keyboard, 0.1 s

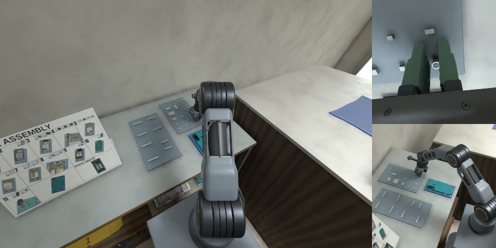R 67 660 666, -10 98 18, 88 0 48, 14. Base. Head -29 47. Camera 691, 0 73 68, 100 0 0

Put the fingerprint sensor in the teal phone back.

> x5
